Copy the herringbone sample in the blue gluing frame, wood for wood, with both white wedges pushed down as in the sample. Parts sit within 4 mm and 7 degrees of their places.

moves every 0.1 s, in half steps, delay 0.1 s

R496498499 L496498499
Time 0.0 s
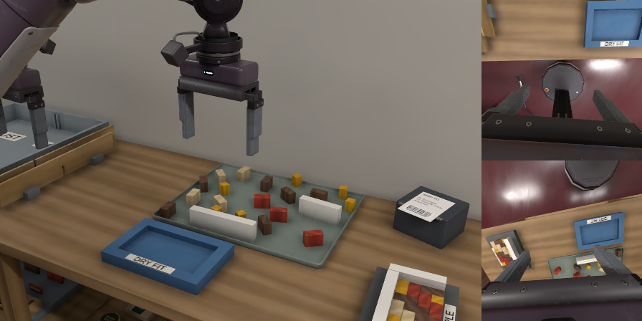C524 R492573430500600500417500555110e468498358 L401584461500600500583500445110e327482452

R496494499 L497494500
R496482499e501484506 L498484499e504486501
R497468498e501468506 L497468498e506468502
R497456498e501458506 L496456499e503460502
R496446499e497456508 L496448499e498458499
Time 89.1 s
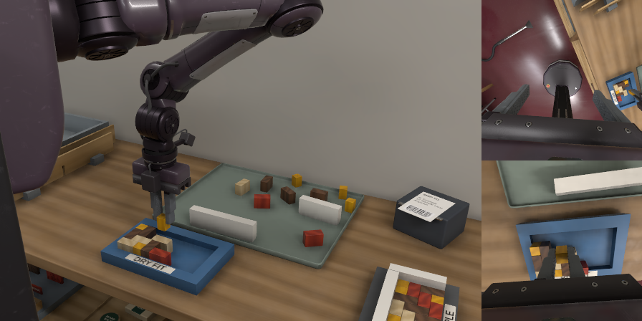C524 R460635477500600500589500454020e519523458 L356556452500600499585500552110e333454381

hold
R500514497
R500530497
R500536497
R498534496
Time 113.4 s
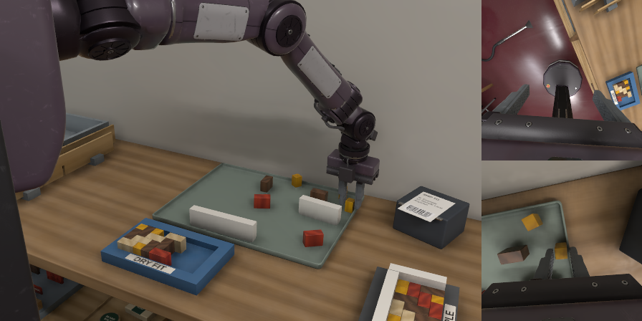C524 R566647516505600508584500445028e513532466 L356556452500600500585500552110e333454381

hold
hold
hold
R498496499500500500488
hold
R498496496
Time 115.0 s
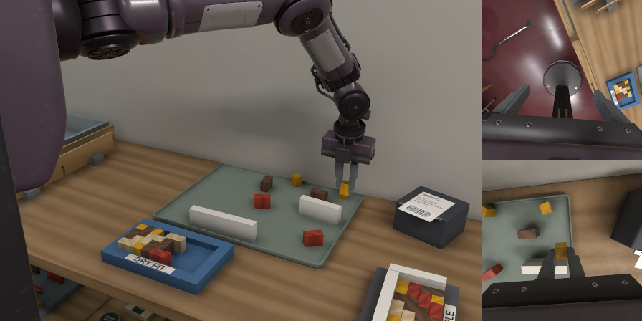C524 R560632511504599509590500457020e522519451 L356556452500600499585501552110e333454381

R387498431499438502500
R386500432499438502500e505464451
R385500429499438502500e503470454
R387500428500440503500
R388500426500440503500
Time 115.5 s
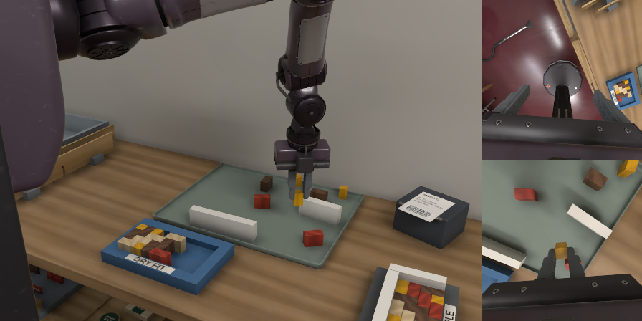C524 R529631493499600510599499514020e525507433 L356556452500600499585500552110e333454381

R387500428500438500500e495476486
R387498428500438500500e495484494
R388498429499440502500e495488504
R388500429499440502500e497494510
R391502429500444500500e499502522
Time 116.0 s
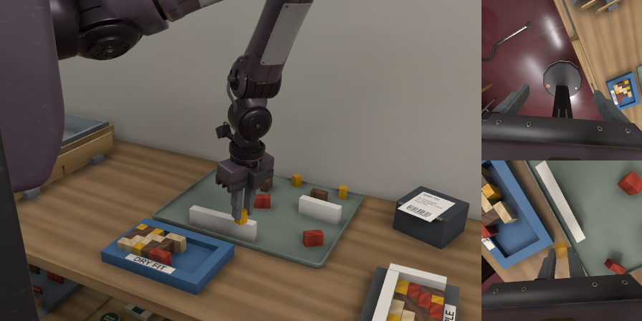C524 R498631473494600507574500567020e524500429 L356556452500600499585500552110e333454381

R396508432500456500500e502516534
R408514439499472502500e503530542
R428518452499488502500e501534544
R453514469
R479506484
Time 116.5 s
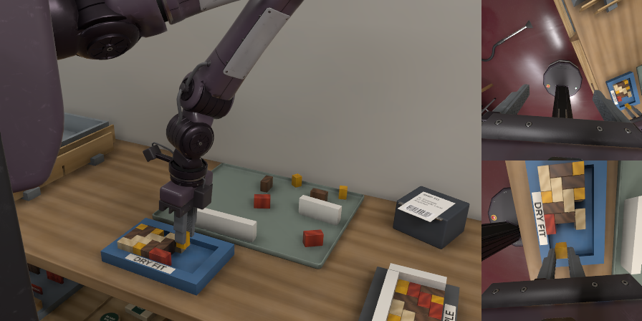C524 R472634456491600504546500589020e523505439 L356556452500600500585500552110e333454381

hold
R500498497
hold
R500506497
R500524500
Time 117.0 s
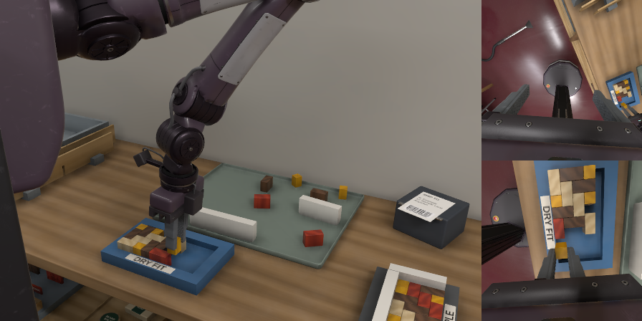C524 R469635454491600504546500589020e523507441 L356556452500600500585500552110e333454381

R498536499
R498538496
R495530496
R490520493
R490510493
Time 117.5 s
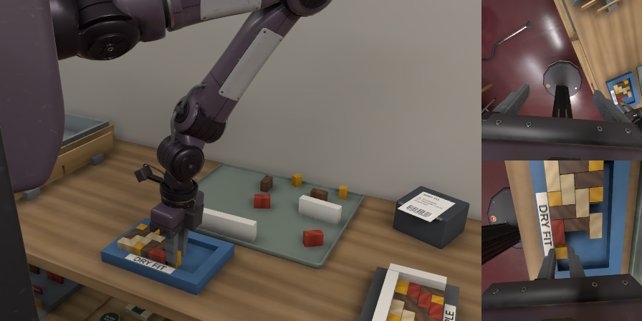C524 R468643454491600504546501589020e522513449 L356556452500600499585500552110e333454381

hold
hold
R495498494499498502528
hold
hold
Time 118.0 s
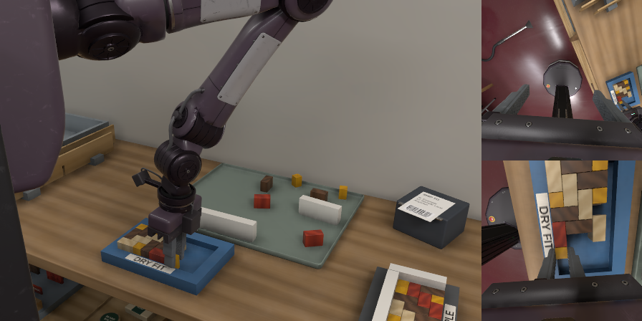C524 R468645454492600505546500589020e522515450 L356556452500600500585500552110e333454381

hold
R498498496500500500500
hold
R500496497
R501474498
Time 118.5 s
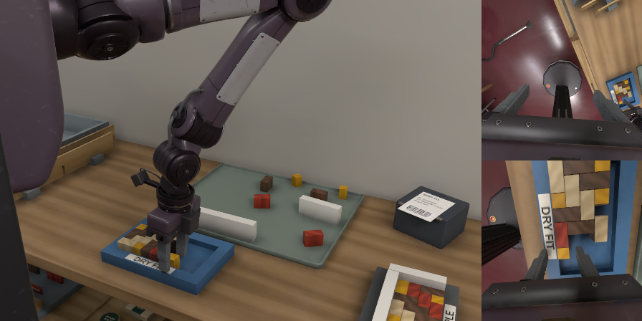C524 R467645453491600504546500589048e521515450 L356556452500600500585500552110e333454381

R509448502500504500500
R543450516501522498500e513448427
R584466529500540497500
R610482537497550498500
R621494540495554496500
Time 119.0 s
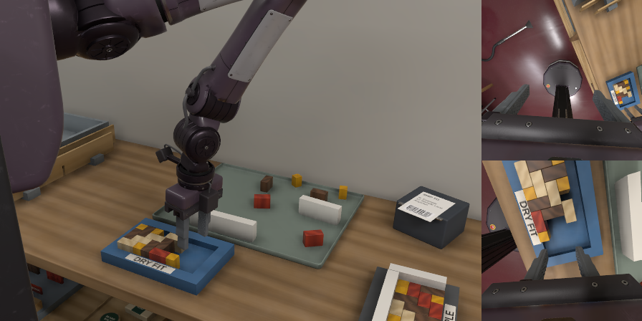C524 R480634459494600505564500577048e524504436 L356556451500600500585500552110e333454381

R623500544494556495500e501490476
R621500543494556495500e503502482
R619498542495556496500e503508492
R619498539495554496500e504514505
R615504538497544498500e504520518
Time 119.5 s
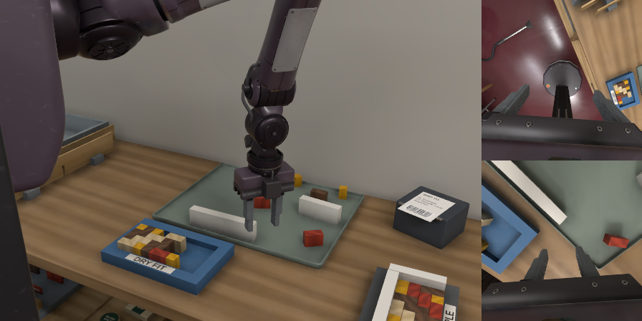C524 R514635471499600502594501533048e524501430 L356557452500600499585500552110e333454381

R607510537498530499500e504528528
R587514532498516499500
R566512523
R535506510
hold
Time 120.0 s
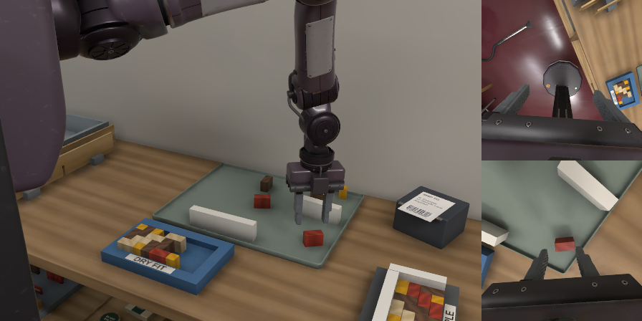C524 R539638481499600499599501513048e524507436 L356556452500600499585500552110e333454381

hold
R498498496
hold
hold
R500500500
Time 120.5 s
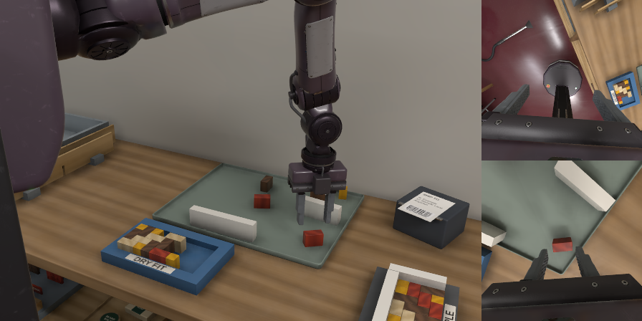C524 R539638481500600500599500514048e524507437 L356556452500600500585500552110e333454381

R500502500
R501500498
R500498497
hold
hold
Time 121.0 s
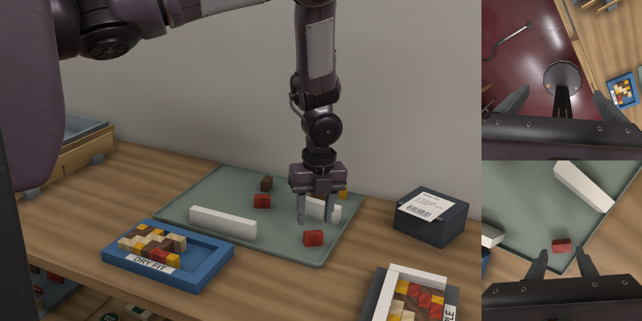C524 R539638481500600500599500514048e524508437 L356556452500600500585500552110e333454381

R500518497500498500500
R501536498500496500500
R500538500
R498532499
R500518497
